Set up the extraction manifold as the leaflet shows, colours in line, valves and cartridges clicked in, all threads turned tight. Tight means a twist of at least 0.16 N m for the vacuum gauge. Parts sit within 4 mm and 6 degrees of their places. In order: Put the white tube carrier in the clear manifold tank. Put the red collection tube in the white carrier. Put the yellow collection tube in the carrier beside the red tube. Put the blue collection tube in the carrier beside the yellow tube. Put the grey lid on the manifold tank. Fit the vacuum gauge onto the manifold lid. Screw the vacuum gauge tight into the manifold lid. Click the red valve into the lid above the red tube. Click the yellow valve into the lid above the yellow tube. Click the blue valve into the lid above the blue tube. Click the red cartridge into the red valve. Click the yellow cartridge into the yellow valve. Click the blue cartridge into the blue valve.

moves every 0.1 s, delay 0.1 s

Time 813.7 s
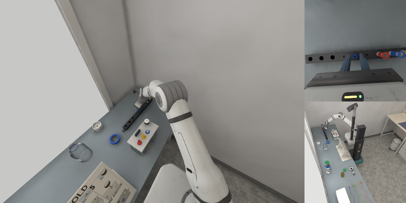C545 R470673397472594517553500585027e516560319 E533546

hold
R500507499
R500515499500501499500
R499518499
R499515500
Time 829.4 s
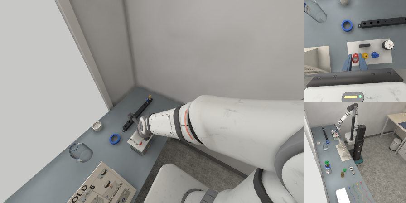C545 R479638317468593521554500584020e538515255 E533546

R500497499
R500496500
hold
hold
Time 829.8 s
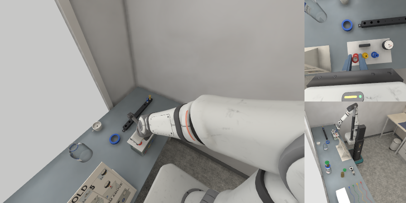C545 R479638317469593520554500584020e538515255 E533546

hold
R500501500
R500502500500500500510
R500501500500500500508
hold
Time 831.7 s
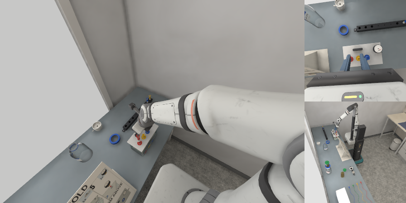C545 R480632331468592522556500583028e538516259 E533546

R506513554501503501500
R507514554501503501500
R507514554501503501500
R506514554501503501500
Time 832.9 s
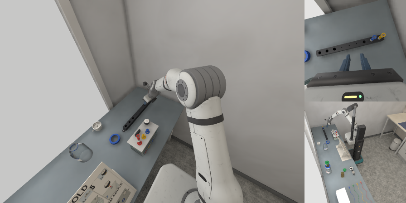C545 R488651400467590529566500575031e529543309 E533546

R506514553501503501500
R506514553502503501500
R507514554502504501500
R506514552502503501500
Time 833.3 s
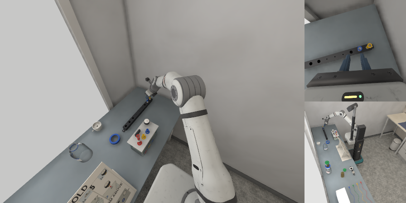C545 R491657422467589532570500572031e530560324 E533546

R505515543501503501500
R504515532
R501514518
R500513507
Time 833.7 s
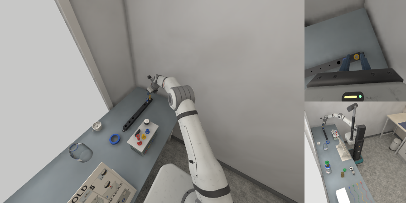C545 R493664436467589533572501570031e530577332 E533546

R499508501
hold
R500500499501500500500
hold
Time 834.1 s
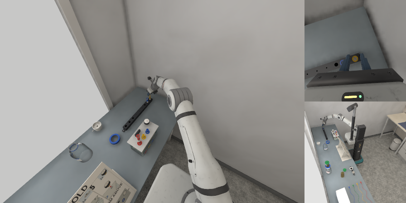C545 R493666437467588533572500570031e530578333 E533546

hold
hold
R499507500500501500500
R499515499
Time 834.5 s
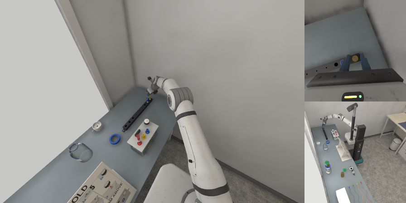C545 R493667437468588534572500569031e530578333 E533546

R499518499
R499515500
R499508500
hold
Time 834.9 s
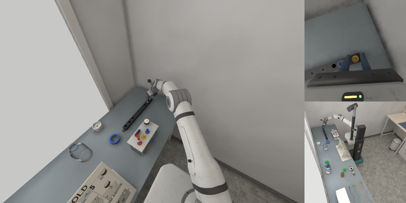C545 R492673437468588534572500569031e529581334 E533546

hold
R500500500500500500469
hold
hold
hold
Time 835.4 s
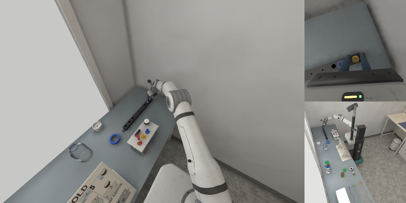C545 R492673437468588534572500569023e529582334 E533546

hold
hold
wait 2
R500491499
R500482499
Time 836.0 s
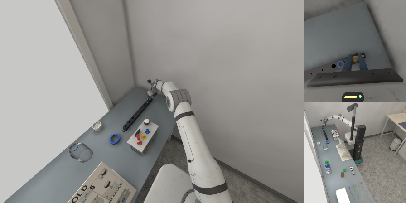C545 R492673437468588534572500569020e529581334 E533546

R500472497
R500468494
R499466484500499500500
R498468473500498500500
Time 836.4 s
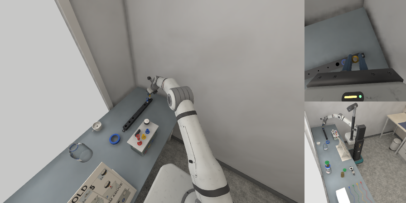C545 R492662435468588534572500569020e530571329 E533546

R497472464500497500500
R497477459499497500500
R497481455499497500500
R497483451499497500500
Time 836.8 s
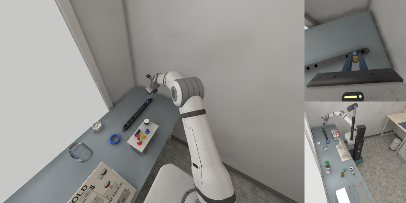C545 R491650419466588533569500572020e531552318 E533546

R496484448500496500500
R496485448500496500500
R496485448499497500500
R496485449499497500500
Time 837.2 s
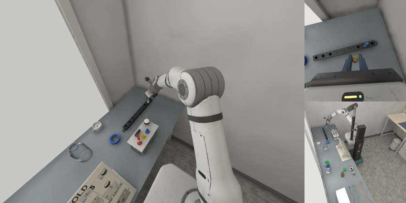C545 R490644397464588532566500575020e532537303 E533546

R496485448499496500500
R497486448500496500500
R496486448500496500500
R496486448499497500500
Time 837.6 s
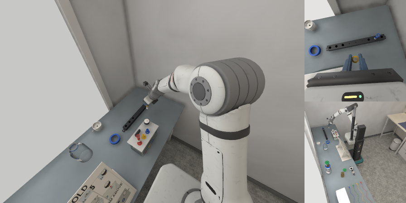C545 R488637375463588530562499578020e534526286 E533546

R496487448499497500500
R496489448499496500500
R496492448500496500500
R496494448500496500500
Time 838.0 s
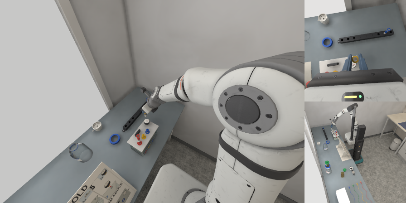C545 R487632353462588528558500581020e537519269 E533546

R496496447499496500500
R496497450499497500500
R497501461499497500500
R498505473
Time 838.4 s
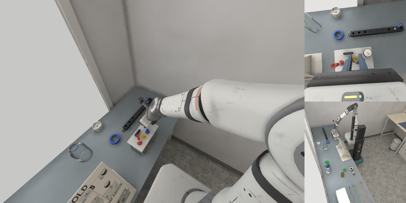C545 R485630332460588526554500584020e542515255 E533546

R499510487
R499511495
R499508499
R500503500
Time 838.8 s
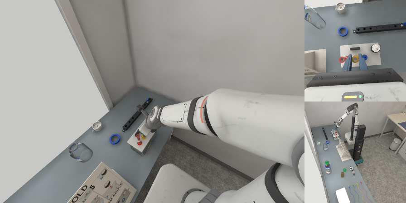C545 R485634326460588525553500585020e541515256 E533546

hold
hold
hold
R500503500
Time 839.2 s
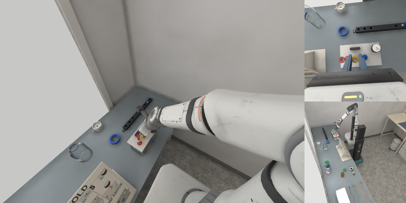C545 R485634326460588525553500585020e541515256 E533546

R500506500
R500507500
R500507500
R500509500
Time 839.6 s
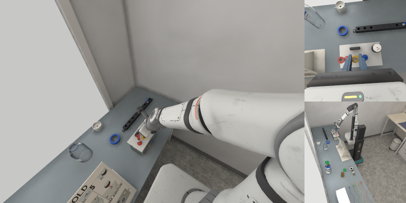C545 R485637326460588525553500585020e540516258 E533546

R500512500
R500515501
R500516500
R500513500
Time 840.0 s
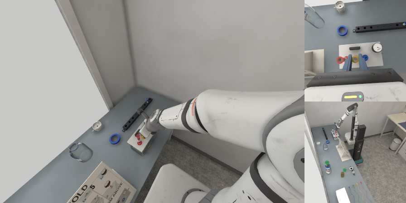C545 R485638327459588526553500585020e539516259 E533546

hold
R499509499
R499505499
R499502499
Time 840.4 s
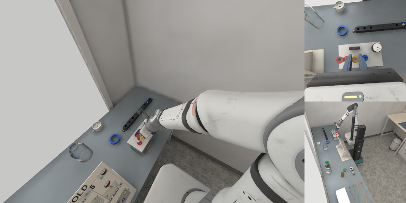C545 R485638327460588526553500584020e539516259 E533546

R499498499
hold
R500497499
hold
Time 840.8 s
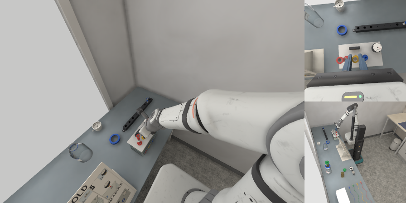C545 R485638326461588525553500585020e540516258 E533546

hold
hold
R499500499
R499501499500500500510
R500501499500500500509
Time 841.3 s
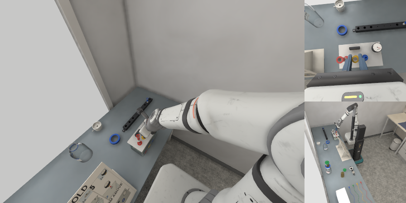C545 R485638326461588525553499585020e539516258 E533546

hold
R500500500
hold
hold
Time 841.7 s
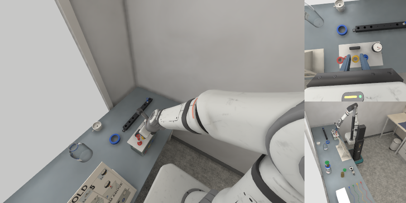C545 R485638326461588525553499585029e539516258 E533546

hold
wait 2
R500492500
R501484500
R501479501
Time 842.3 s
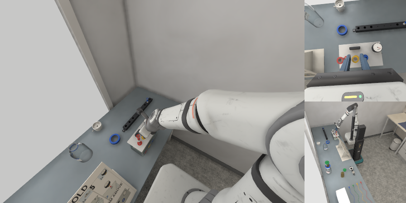C545 R485636326461588525553500585029e541515256 E533546

R501481506
R500492519
R500503532
R500511543
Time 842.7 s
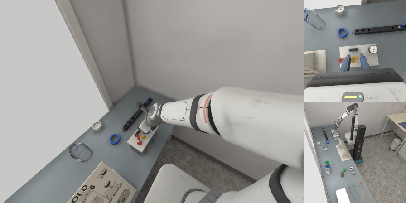C545 R485631332461588525553500585029e540516259 E533546

R501513548500500500503
R501515550
R501516551
R501516551
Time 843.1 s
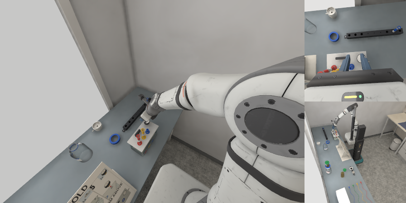C545 R485637352461588525553500585032e535522277 E533546

R501516550
R501516550
R501516550
R501516551
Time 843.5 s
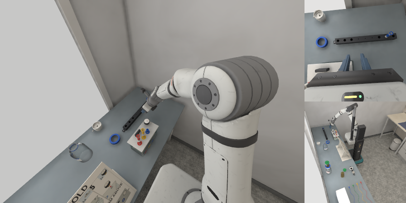C545 R486644373460588525553500585032e531531295 E533546

R501516551
R501516551
R501515550
R501515550
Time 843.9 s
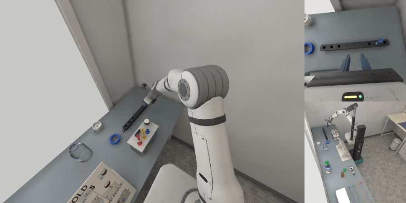C545 R486651395460588524553500585032e530544310 E533546

R501516550
R501517550
R501517548
R500516539
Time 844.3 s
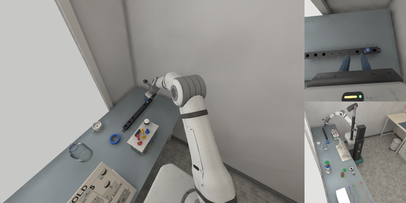C545 R486658416460588524553500585032e529562325 E533546

R500515528
R500514515
R500513506
R500508501
